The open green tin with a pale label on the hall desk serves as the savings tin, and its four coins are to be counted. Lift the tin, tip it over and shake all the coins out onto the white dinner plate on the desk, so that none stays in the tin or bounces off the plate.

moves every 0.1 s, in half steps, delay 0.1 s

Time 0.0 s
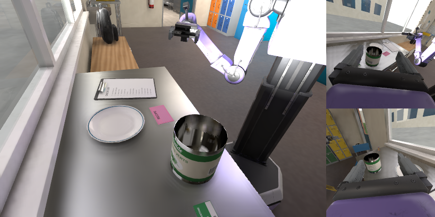C537 R522545426479507402402497521094e593587443 L604536306411507545545495589094e719494317

hold
R498494483
R497486453503500500500
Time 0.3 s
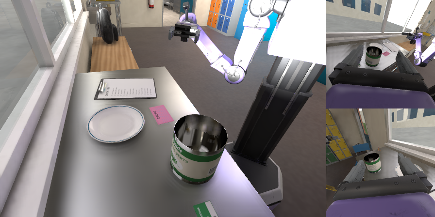C537 R522545426479507402402497521094e593587443 L604536307411507545545495589094e719494317

R494480420506498499500
R490482396508498499500
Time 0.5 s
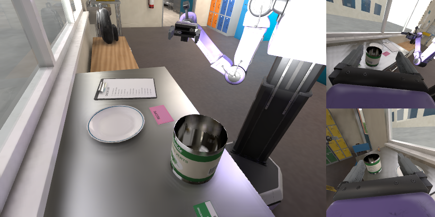C537 R521544419480508402402496520094e592587439 L604536307411507545545495589094e719494317

R489490382511496499500
R488500373514496499496
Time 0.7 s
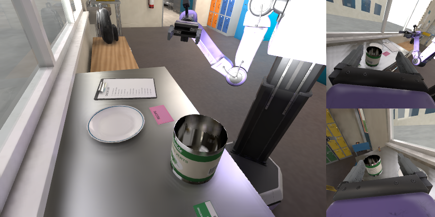C537 R520542408481512403402496519094e592587435 L604536306411507545545495589094e719494317

R489510372517496496500
R489520372518496497492
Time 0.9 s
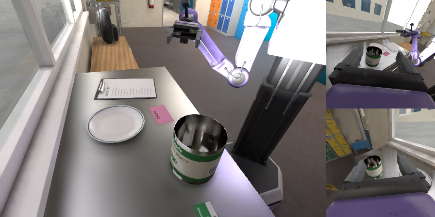C537 R519543397483517403402496517090e591586431 L604536306411507545545495589094e719494317

R488530373521496497500
R489538375524494496490
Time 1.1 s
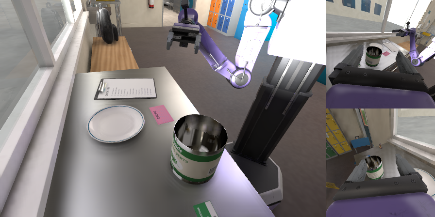C537 R518546385484523404401496515082e591585428 L604536306411507545545495589094e719494317

R490548377527494496500
R490556380528492497491
